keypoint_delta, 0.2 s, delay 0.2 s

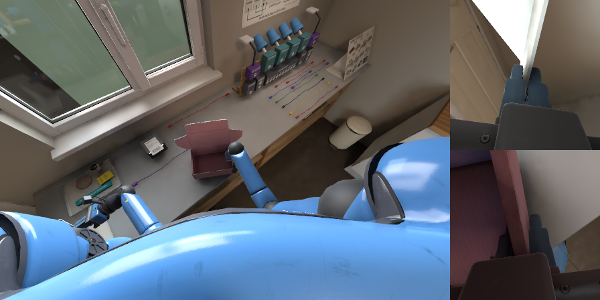R 48 842 396, -2 97 23, 99 -2 16, 13. L -611 686 6, -76 3 -64, 55 -49 -68, 7. Base. Camera 886, 0 88 48, 100 0 0

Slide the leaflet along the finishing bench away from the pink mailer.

R523514515480500496521500503 L500500499512490485487512517 B500500500
